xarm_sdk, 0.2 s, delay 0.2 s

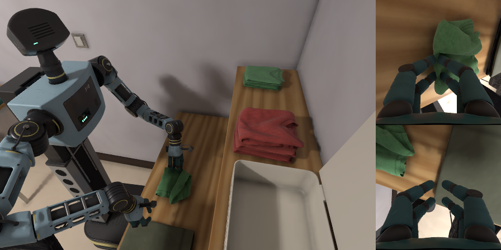R 399 -281 121, 16 20 -97, 20 -97 -16, 12, tips 19 -14 131, 19 14 131, -19 14 131, -19 -14 131. L 463 -3 46, 7 -47 -88, -10 -88 47, 0, tips 18 5 132, 19 -10 132, -19 -8 132, -19 10 131. Base. Camera 661 -608 921, -15 72 -67, 99 16 -5
right.set_servo_cartesian([399.3, -280.6, 121.4, -170.3, -11.1, 9.9])
right.set_gripper_position(88)
right.move_thumb(18.6, -14.1, 130.9)
right.move_index(18.6, 13.7, 130.9)
right.move_middle(-18.6, 14.2, 131.3)
right.move_ring(-18.6, -13.9, 130.9)
left.set_servo_cartesian([462.8, -2.8, 46.1, 152.0, -6.3, -3.3])
left.set_gripper_position(0)
left.move_thumb(17.9, 5.1, 132.0)
left.move_index(18.6, -9.8, 132.1)
left.move_middle(-18.6, -8.3, 131.9)
left.move_ring(-18.6, 9.6, 131.5)
base.move(0.0, 0.0, 0.0)

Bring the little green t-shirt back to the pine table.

right.set_gripper_position(86)
right.move_thumb(18.6, -13.6, 131.1)
right.move_index(18.6, 14.0, 131.0)
right.move_middle(-18.6, 14.5, 131.1)
right.move_ring(-18.6, -13.7, 131.0)
left.set_servo_cartesian([462.9, 5.7, 29.1, 151.8, -5.8, -3.3])
left.move_thumb(18.8, -23.8, 112.2)
left.move_index(18.6, 30.6, 101.5)
left.move_middle(-18.6, 31.3, 101.2)
left.move_ring(-18.6, -28.7, 103.1)
